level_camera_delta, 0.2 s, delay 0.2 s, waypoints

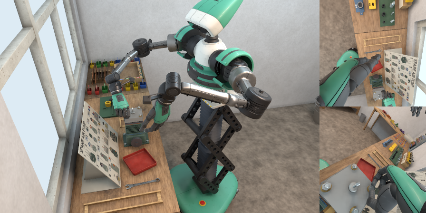R -220 861 1182, 0 100 1, 42 1 -91, 2, tips 17 33 107, 20 57 108, 6 44 69, -10 40 61, -21 39 55. L -83 607 847, -64 41 65, -24 -91 34, 10, tips 69 -88 87, 29 -109 120, 5 -116 127, -18 -110 121, -41 -93 104. Base. Camera 1057, -2 56 83, 100 4 0

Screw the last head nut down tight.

R502500503499577500498t501510494i501490494m500500496r500500497l500501497 L500500500501499500499t499501500i500500500m500500500r500500500l500500500 B500500500
